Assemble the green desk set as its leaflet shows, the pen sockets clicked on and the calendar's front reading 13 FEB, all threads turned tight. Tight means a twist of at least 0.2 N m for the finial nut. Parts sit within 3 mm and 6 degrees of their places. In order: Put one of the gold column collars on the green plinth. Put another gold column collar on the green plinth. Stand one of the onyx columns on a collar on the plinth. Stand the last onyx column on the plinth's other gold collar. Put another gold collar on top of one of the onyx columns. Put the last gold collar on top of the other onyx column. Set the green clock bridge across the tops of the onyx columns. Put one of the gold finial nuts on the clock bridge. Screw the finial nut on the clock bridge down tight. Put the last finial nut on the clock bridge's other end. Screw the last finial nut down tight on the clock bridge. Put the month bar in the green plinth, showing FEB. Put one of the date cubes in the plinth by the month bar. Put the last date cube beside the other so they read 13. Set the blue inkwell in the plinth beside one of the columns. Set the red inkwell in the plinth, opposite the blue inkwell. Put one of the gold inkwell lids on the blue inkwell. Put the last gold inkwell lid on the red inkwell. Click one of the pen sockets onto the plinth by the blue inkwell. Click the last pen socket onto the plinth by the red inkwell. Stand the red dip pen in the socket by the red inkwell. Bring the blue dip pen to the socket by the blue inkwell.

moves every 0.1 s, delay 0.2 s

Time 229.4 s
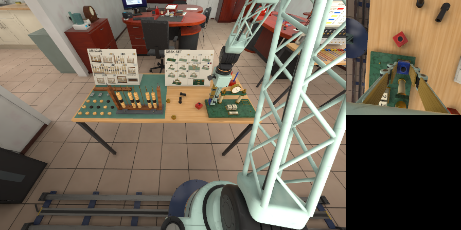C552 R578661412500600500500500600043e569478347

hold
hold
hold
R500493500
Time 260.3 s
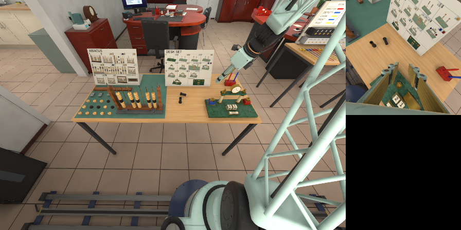C552 R583624427472590532574499567038e580462322

R447518511506486509500
R448521511506487509500
R451526511505487510500
R454532509505486510500
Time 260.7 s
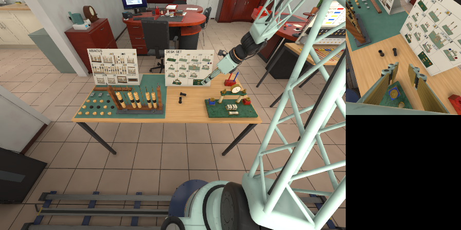C552 R560631432457584532559499581038e577468333

R463540508504487510500
R473544505504488509500
R484541503503490508500
R492532501502492507500
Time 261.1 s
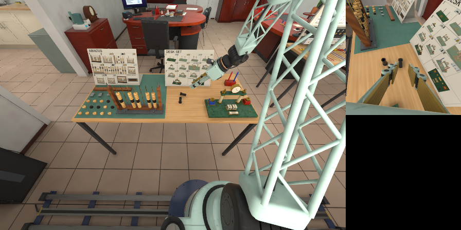C552 R539647436440576526540500592038e577485354

R498520500502496505500
hold
hold
R500500500500500500500
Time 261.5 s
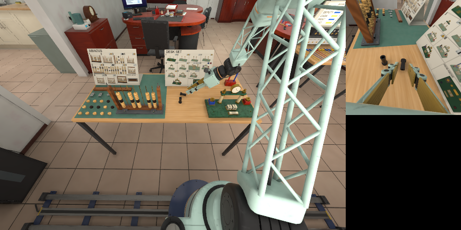C552 R536658436433571521530500595038e581495363

hold
hold
R493508502
R486516504
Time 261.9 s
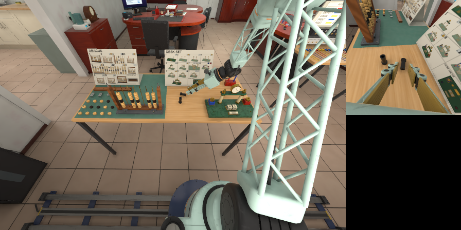C552 R536658437432570521530500595038e581495363

R481521506
R482519505
R485516504
R490510503
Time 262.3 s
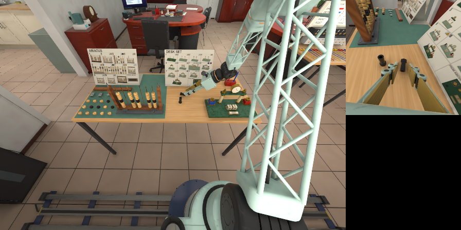C552 R530665438432570521530501595038e577501369

hold
hold
R500500500
hold
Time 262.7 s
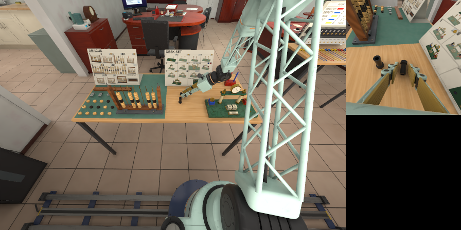C552 R527668439432570521530500595038e575502370

hold
R500500500500499500473
hold
hold
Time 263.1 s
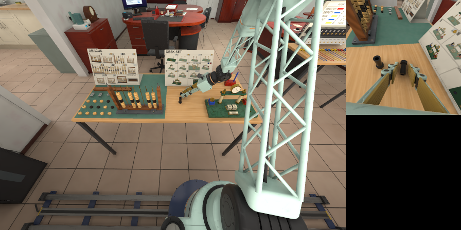C552 R527668439432570521530500595038e575503370

hold
hold
hold
hold
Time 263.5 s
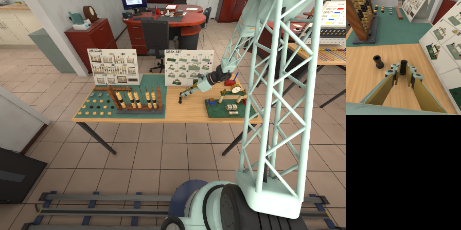C552 R527668439432570521530500596020e575503370

hold
R500489500
R500479500500501499500
R503474497498501493500
R505477494495501487500
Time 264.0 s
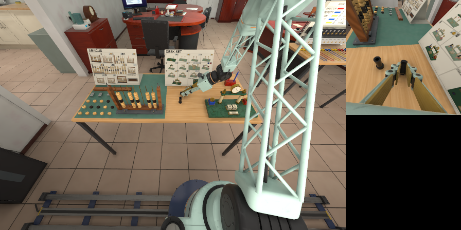C552 R527664439432571522530500595020e575499368

R510479489494502483500
R514483485493502481500
R517489482493502481500
R519493481493502481500
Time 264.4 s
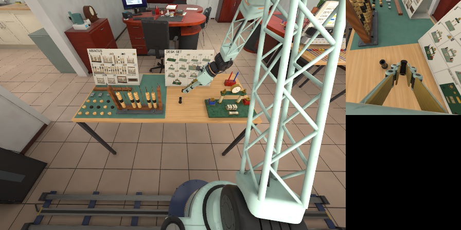C552 R531655435449584518533500594020e567485356

R520496480493502481500
R520497481492502481500
R519499481492502481500
R519500481492502481500
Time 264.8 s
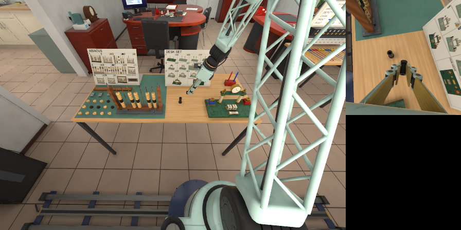C552 R538653428468594512536500593020e561478349

R519501480492502481500
R520502480492502481500
R520502479491502480500
R521502480491503480500
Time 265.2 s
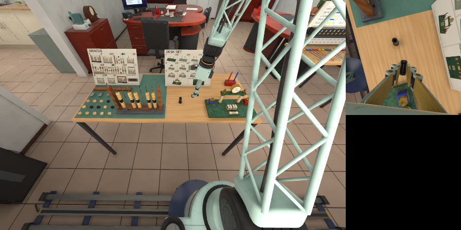C552 R547653418495600502539501592020e553475345

R521502480491503480500
R521501479491502480500
R520501479491502480500
R520502480491502480500
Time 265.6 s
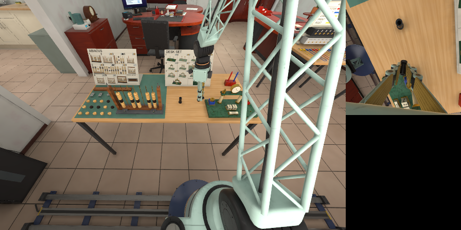C552 R555653411516598491542501591020e547476346

R521502480491502481500
R521501479490502481500
R521501479490503481500
R520501480490502481500
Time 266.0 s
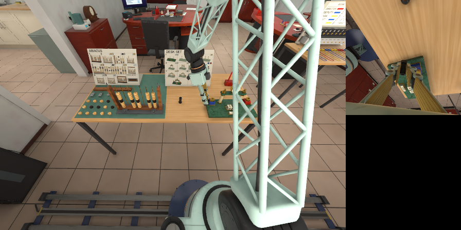C552 R565654401542588478546501589020e538482352

R519502481491502482500
R517501482492502484500
R512501487493501488500
R507501492495501492500
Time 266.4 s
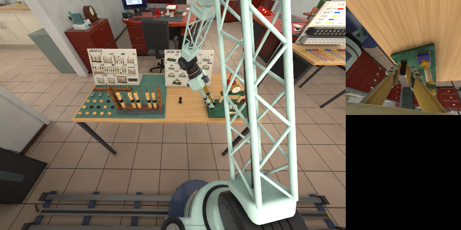C552 R573654393560573466549500587020e533491360

R504501496497500495500
R502501498499500498500
hold
hold
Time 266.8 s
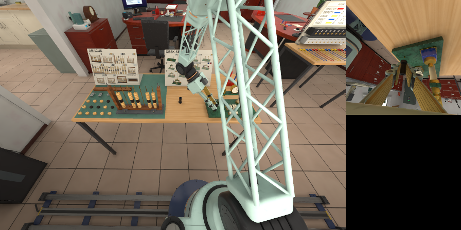C552 R575654390565566463549500587020e531495364

R500504501
R500509501
R500511500
R500509500
R500508500
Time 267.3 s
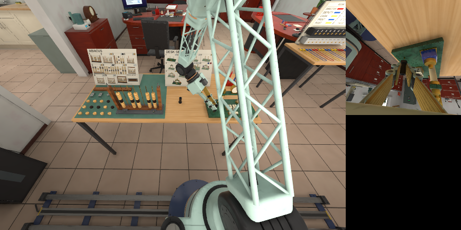C552 R574656391565567463550500587020e531496365

R500508500
R500509500
R500510500
hold
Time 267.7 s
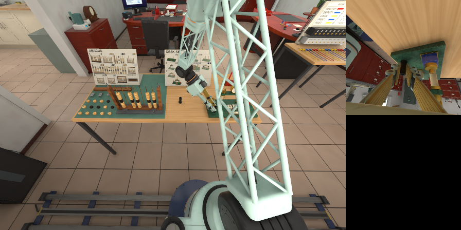C552 R574659391565566463550500587020e530499367

hold
hold
R500502500
R500501500
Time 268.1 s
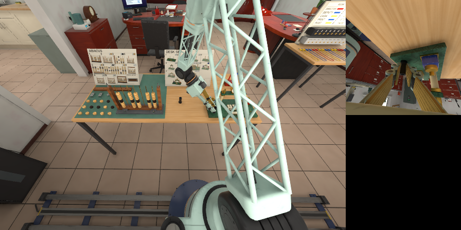C552 R574661391565566463549500587020e530500368

R500500500
R500499500
hold
hold
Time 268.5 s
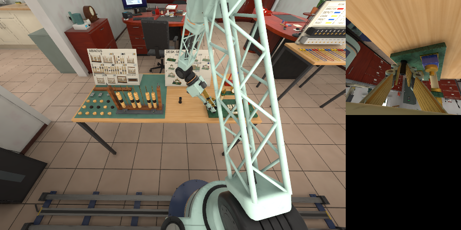C552 R575661391565566463549500587020e530500368

R500499500500500500514
hold
hold
hold
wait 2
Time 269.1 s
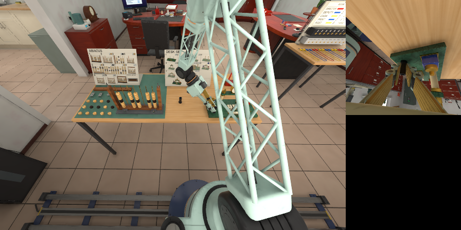C552 R575661390565567463549500587020e530499368

hold
hold
R496496502
R489489506
R484484509
